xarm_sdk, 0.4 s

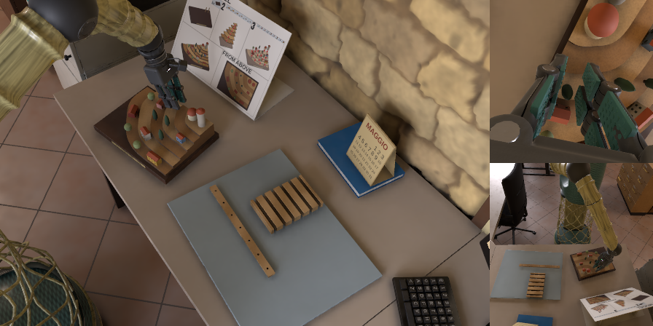R 781 125 102, 13 -23 -97, -87 -50 0, 22. Base. Camera 427 -886 1217, 30 51 -81, 86 -51 0
arm.set_servo_cartesian([780.9, 124.9, 102.2, 179.9, -15.1, -60.0])
arm.set_gripper_position(167)
base.move(0.0, 0.0, 0.0)

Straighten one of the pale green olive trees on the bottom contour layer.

arm.set_servo_cartesian([771.9, 126.1, 138.4, 179.9, -15.1, -60.0])
arm.set_gripper_position(243)
